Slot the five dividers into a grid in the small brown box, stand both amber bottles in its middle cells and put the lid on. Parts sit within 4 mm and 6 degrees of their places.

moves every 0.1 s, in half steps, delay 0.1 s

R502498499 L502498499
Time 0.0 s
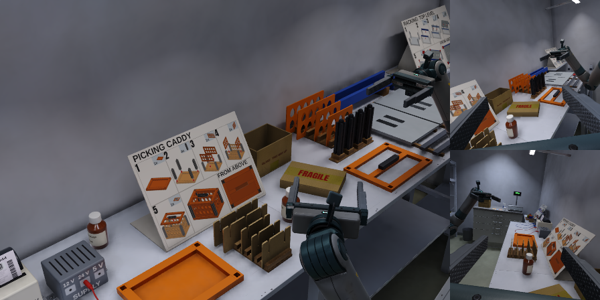C529 R621662627423507437437501577128e714726644 L551655496521507598598500479128e583720417

R502492499 L502492499
R502478499e499480503 L502478499e498480501
R502460499e498462501 L502460499e498462501
R504444498e498446501 L504446498e498446501
R504440498e498442501 L504442498e500442500
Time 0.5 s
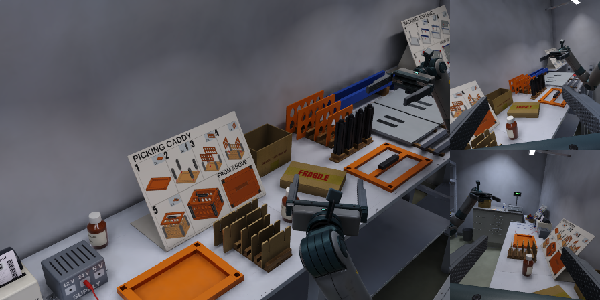C529 R621658627423507437437502577128e714722644 L550651496521507598598500479128e583715417

R504448498e500448496 L504448498e503448501
R502464499e500464496 L502464499e503464501
R502482499
hold
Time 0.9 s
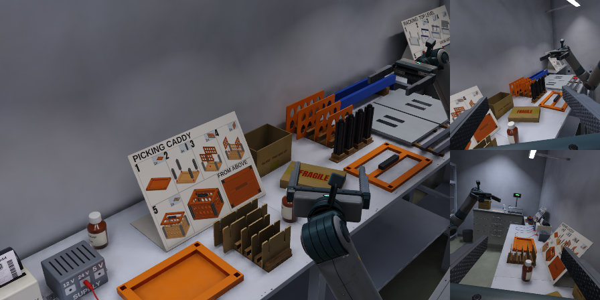C529 R621651627423507437437501577128e714715644 L551644496521507598598500479128e583708417

hold
hold
B502502498
B508508489
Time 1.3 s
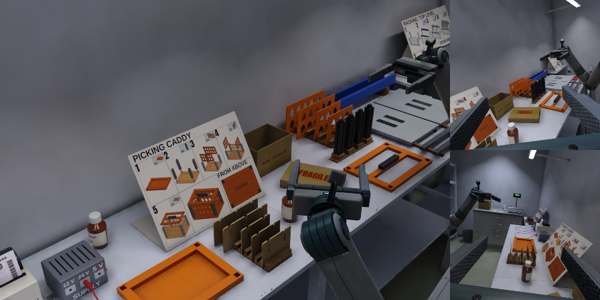C529 R621650627423507437437502577128e714715643 L550643497521507598598500479128e583708417

B518518475
B529527461
B538534452
B543539446
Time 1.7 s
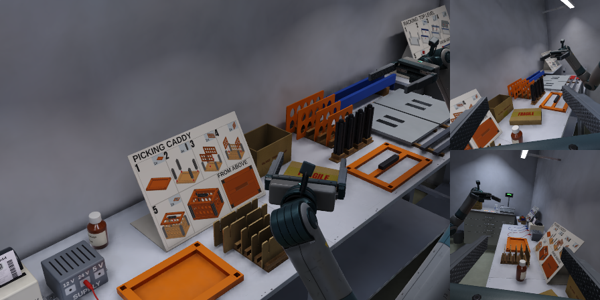C529 R620650629418507444444501583128e713715639 L539643505529507595596500471128e568708421

B544540444
B541537446
B535531454
B526524465
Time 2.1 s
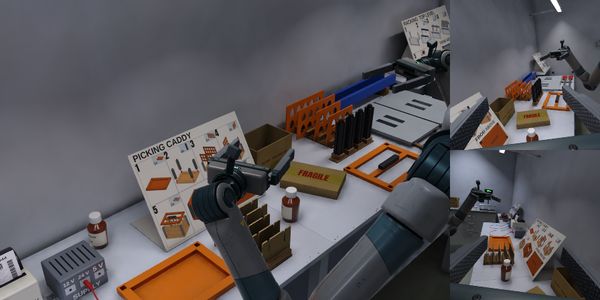C529 R614650632409507459459502591128e709715624 L512644524546507589589499454128e524708439

B515515479
hold
hold
hold
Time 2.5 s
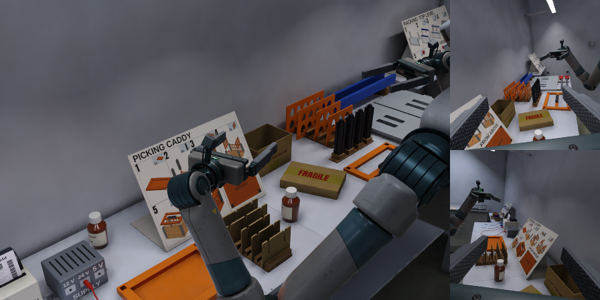C529 R614650633408507462462501593128e708715621 L509643528549507587587500451128e516708443

hold
hold
hold
hold
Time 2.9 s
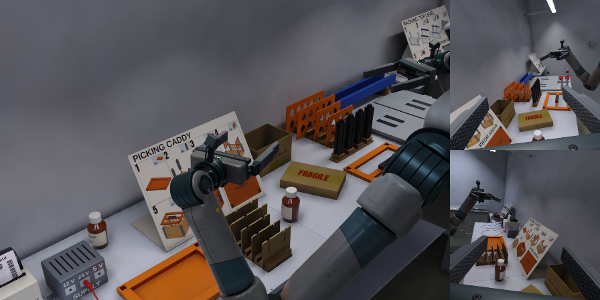C529 R614650633408507462462502593128e708715622 L508644529549507587587500451128e516708443

hold
hold
hold
hold
R484506488503498497500
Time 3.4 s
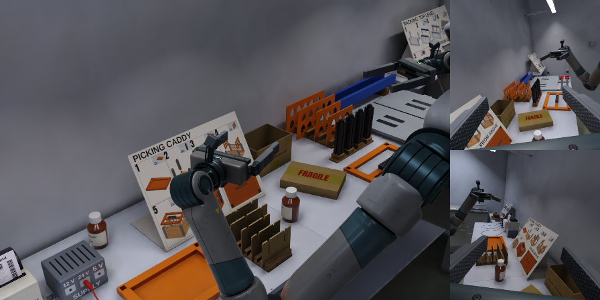C529 R614650633408507462462502593128e708715622 L509643529549507587587500451128e516708443

R464514473505496493500
R431530451508494488500
R401542432511492482500
R378552418514490480500e442490540
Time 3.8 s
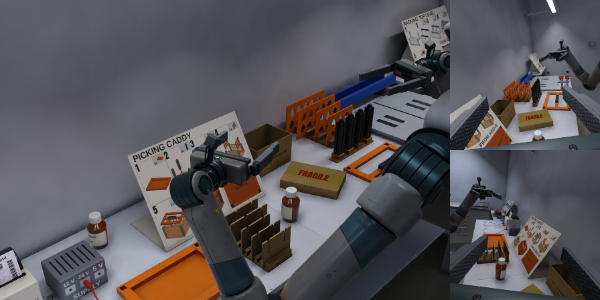C529 R607653629409512460460501592128e705714624 L509643529549507587587500451128e516708443

R369556410516490478460e422488547
R366558407516490478460e402488548
R366558407517490477460e382488547
R366558407516488476460e364488542
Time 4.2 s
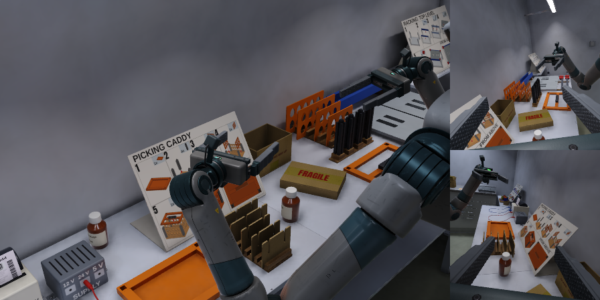C529 R587662615414526457455499589079e691713631 L508643529549507587587500451128e516708443

R365558406516488476460e348490532
R365558406516488476480e337490520
R363558407517490477500e331490507
R365556408517490477500e329486495
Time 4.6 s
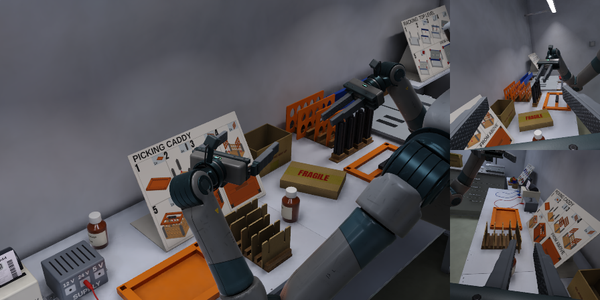C529 R565672601421540454449498586030e667711635 L508643529549507587587500451128e516708443

R365556408517490477500e328484482
R366556407517488477500e330478473
R366558407517488477500e335474463
R366558410517490477500e342468455
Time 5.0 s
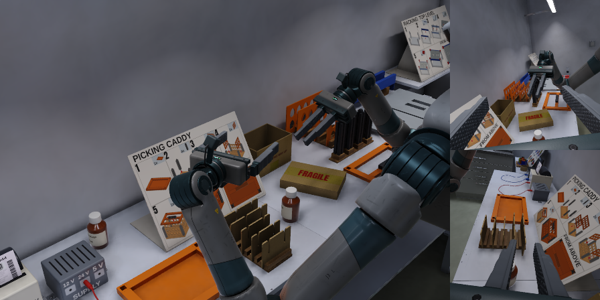C529 R544681587430553453443497582030e641709632 L508643529549507587587500451128e516708443

R366558410516490476500e346462448
R366556410516490476500e349456443
R366556410517488477500e354452436
R367556411517488477500e359446429
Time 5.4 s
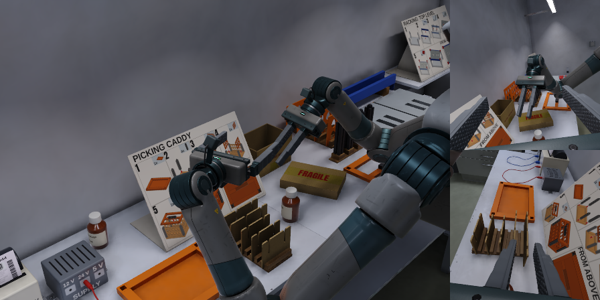C529 R522690573441566454438499578030e618703624 L508643529549507587587500451128e516708443

R371558413517490477500e368442424
R393560426515492481500e394452430
R419560443512494487500e425468441
R451554465e462490459
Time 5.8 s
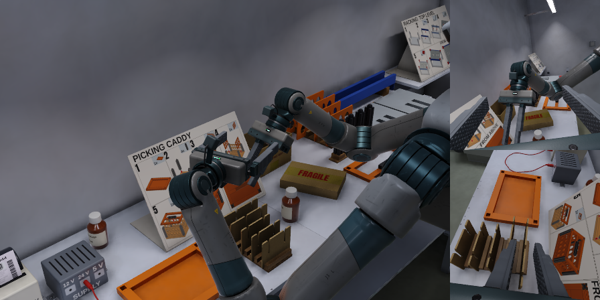C529 R503699560452576457433500574030e600695613 L508643528549507587587500451128e516708443

R476544484e486504475
R492528494502500499500
hold
hold
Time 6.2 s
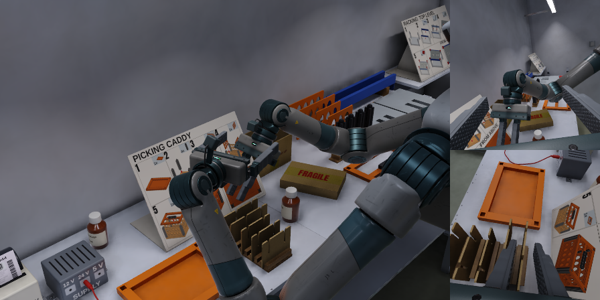C529 R498706557455579458432500573030e598695610 L508643529549507587587500451128e517708443

hold
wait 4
R506496500
hold
R506496500
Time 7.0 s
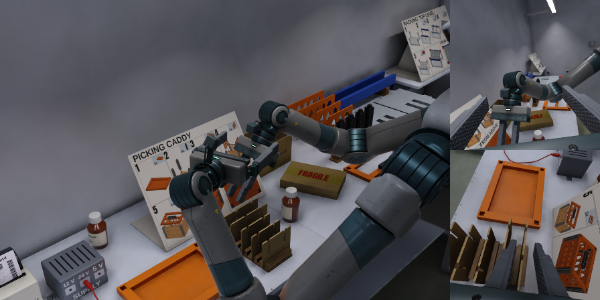C529 R498707557455579458432500573030e598695610 L508643529549507587587500451128e517708443

hold
hold
R504508502
R504522502
R504542502500502500500
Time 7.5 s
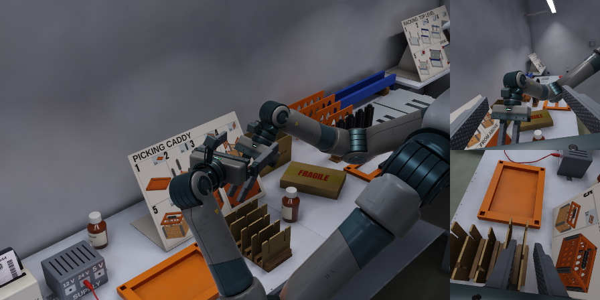C529 R498708557455579458432500573030e599696610 L508643529549507587587500451128e517708443

R506558500
R506566500
R504566499
R503554500
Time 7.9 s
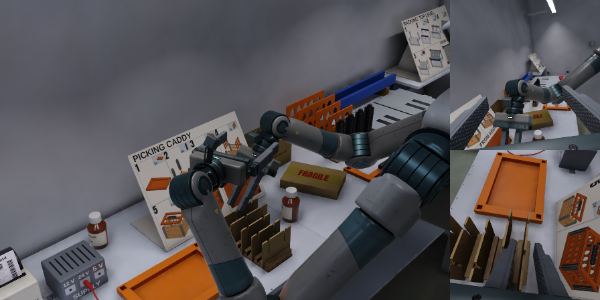C529 R499717557455579458433500574030e602701610 L508643529549507587587500451128e517708443

R503540500
R503524500
R503512500498500501470
R503502500
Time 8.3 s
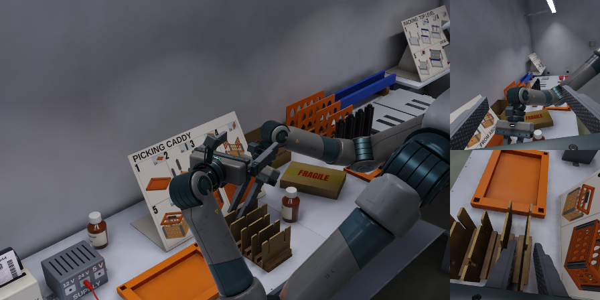C529 R498723557454579458433500574015e604703609 L508643529549507587587500451128e517708443

hold
hold
R503496500
R503478500e490496495
R503454500
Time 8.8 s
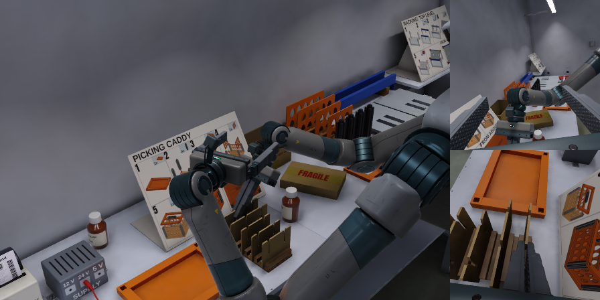C529 R499723558454578458433500574003e604703609 L508643529549507587587500451128e517708443

R503412500
R504380502
R512366516
R524370537e475438535
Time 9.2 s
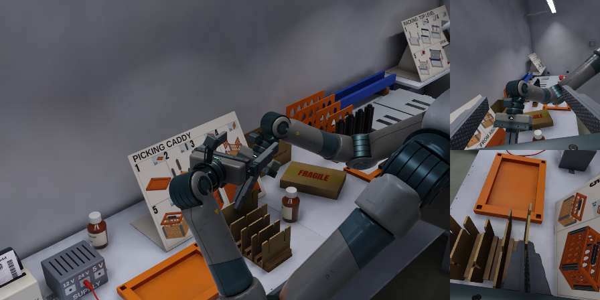C529 R499710558454578458433500574003e600696611 L508643529549507587587500451128e516708443

R543394571e502454551
R558418600e529468567
R572444628e552478582
R579458646e568482587
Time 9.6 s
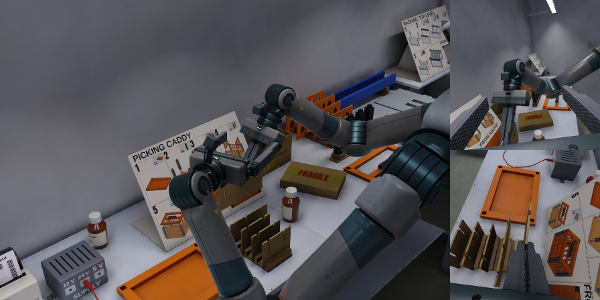C529 R505694569454578458433500574003e603690621 L508643529549507587587500451128e516708443

R581466654e576484587
R583470659502498499500e581482584
R582472662
R579472664
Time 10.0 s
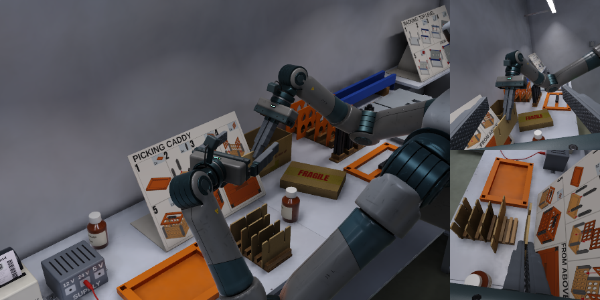C529 R517689593454578458432500574003e615688634 L508643529549507587587500451128e516708443

R576474667
R570476669e583456574
R562478672e579444572
R550482674
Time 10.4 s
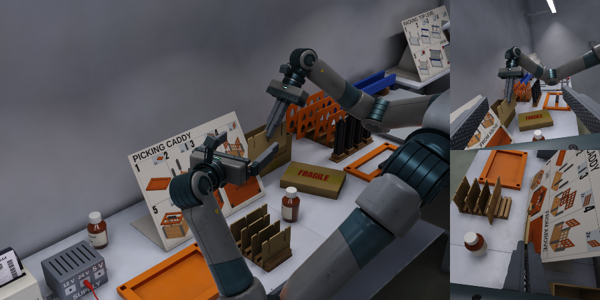C529 R528685619455578458432500573003e628682646 L508643529549507587587500451128e517708443

R535486677
R515494675
R483504663501500502500
R456514647
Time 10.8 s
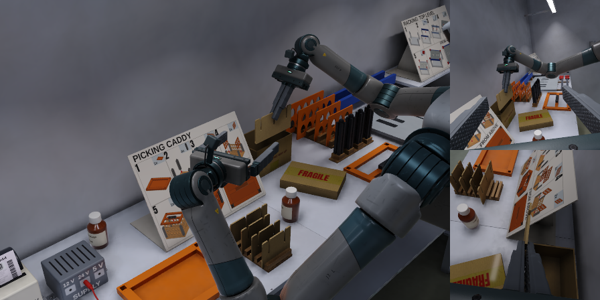C529 R532683646455578457432501573003e633672653 L508643529549507587587500451128e516708443

R431526619503500500500
R417538591
R428546557
R453548531
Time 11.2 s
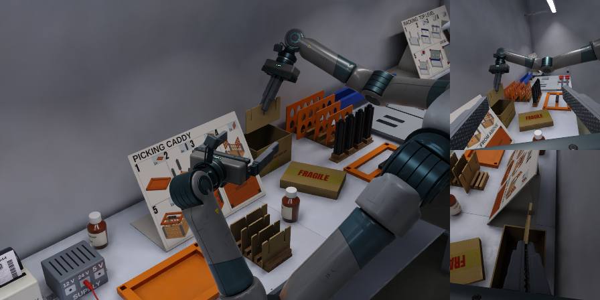C529 R522687665455578456431501572003e619660650 L508643529549507587587500451128e516708443

R479538513
R495522504
hold
R502504499
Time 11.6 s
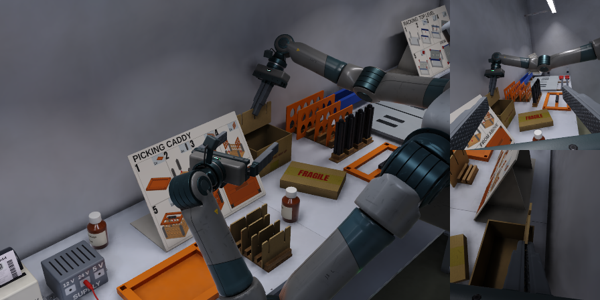C529 R518693668455578458432500573003e617659649 L508643529549507587587500451128e516708443

hold
hold
hold
hold
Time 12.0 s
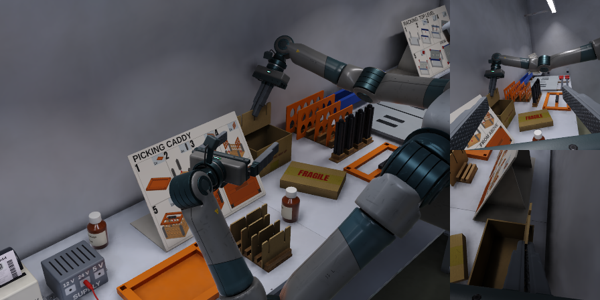C529 R517694668455579458432500573003e617659649 L508643529549507587587500451128e516708443

hold
hold
R505498496
hold
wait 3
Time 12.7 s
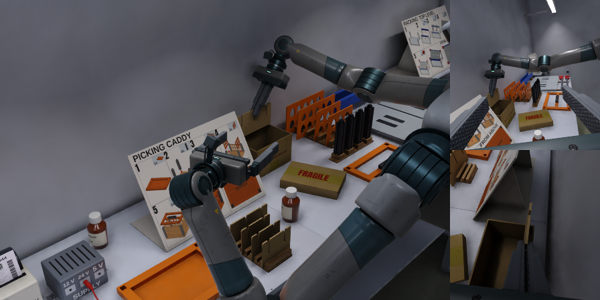C529 R518694668455579458432500573003e617660649 L508643529549507587587500451128e516708443

R506500498
R509504495
R513512494
R515522493
R513530494
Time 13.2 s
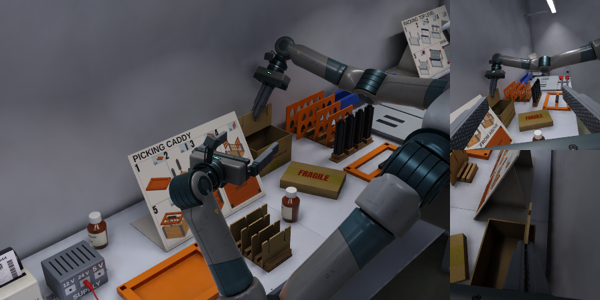C529 R519695667455579458432500573003e619662649 L508643529549507587587500451128e516708443

R510538496498500501500
R506544498
R503552497
R502562499
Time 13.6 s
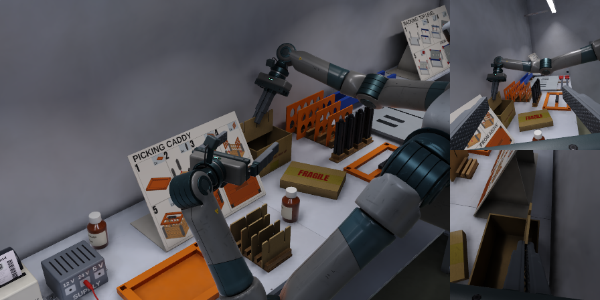C529 R519702667455578457432500573003e620666649 L508643529549507587587500451128e516708443

R503572497
R504582499e489534481
R504586499
R504578499
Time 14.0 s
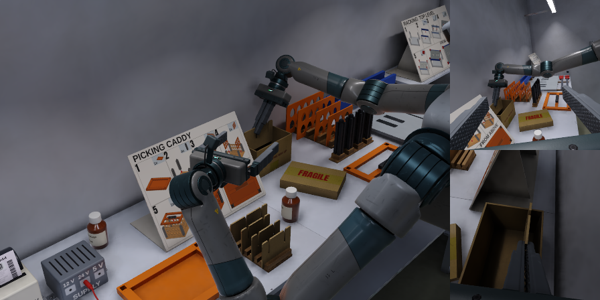C529 R519714666455578457431500573003e620671647 L508643529549507587587500451128e517708443

R504568499
R503546500
R504530499
hold
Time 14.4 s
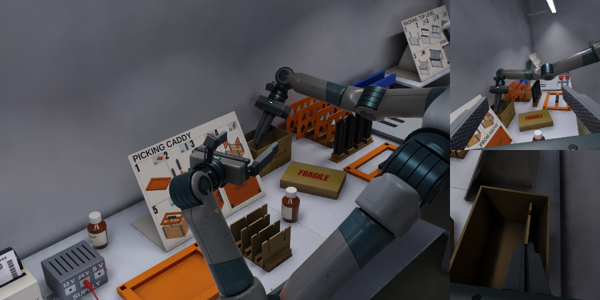C529 R519724666455578457431500573003e619674645 L508643529549507587587500451128e517708443

R503504500500500500510
R503502500500500500505
hold
hold
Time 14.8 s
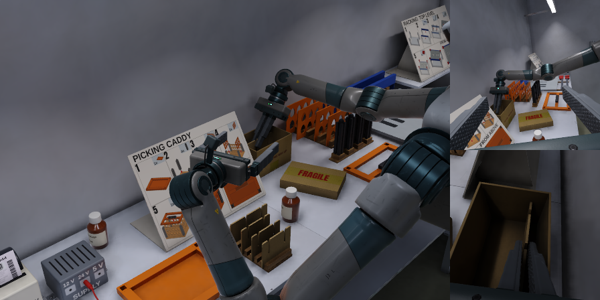C529 R519725667455578457432500573006e619674645 L508643529549507587587500451128e517708443

R504496499500500500506
hold
hold
hold
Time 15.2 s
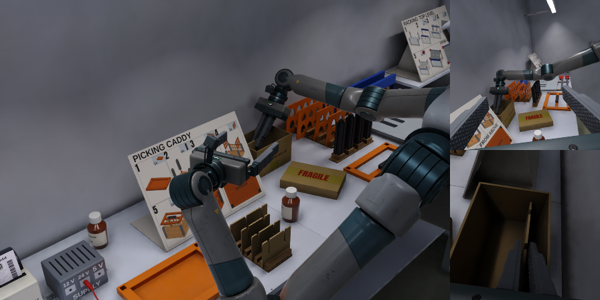C529 R519724667455578457432500573012e619674645 L508643529549507587587500451128e517708443

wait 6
R503482497
R503462497
R504430499
R504404499
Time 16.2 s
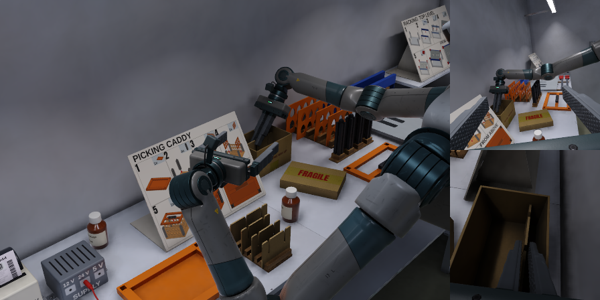C529 R519720666455578457432500573012e619673646 L508643529549507587587500451128e517708443

R505386490
R506386476
R513402441
R518426405e528534502
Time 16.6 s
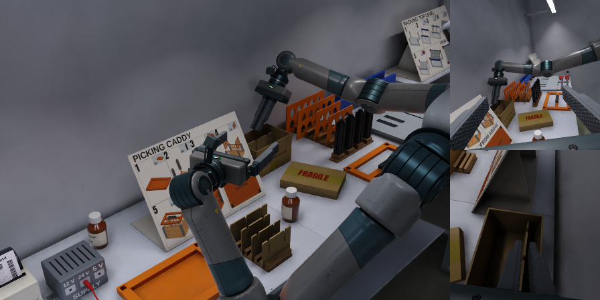C529 R520703664455579458432500573012e622669649 L508643529549507587587500451128e517708443

R521450365
R519466343
R513478327
R508486318498500501518
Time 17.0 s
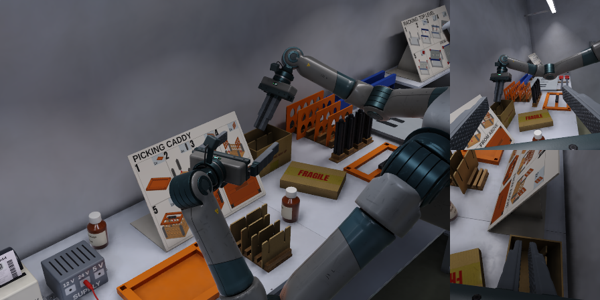C529 R522696642455579459432499573012e627678648 L508643529549507587587500451128e517708443

R500492314
R493496315e472550456
R486498316e455544449
R479500317e443540441
